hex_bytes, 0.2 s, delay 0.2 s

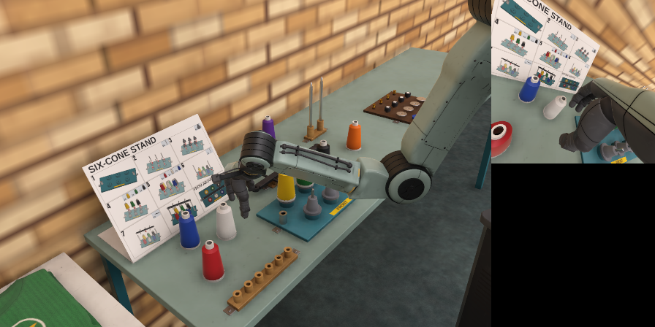R -61 686 932, -1 100 3, -30 -3 95, 62, tips 20 16 149, 31 96 150, 8 97 150, -14 48 79. Base. Camera 1667, -3 52 86, 100 7 0

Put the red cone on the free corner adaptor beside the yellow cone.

99E6D08217EC7EE883760800800800800800800800800800800800800800800800
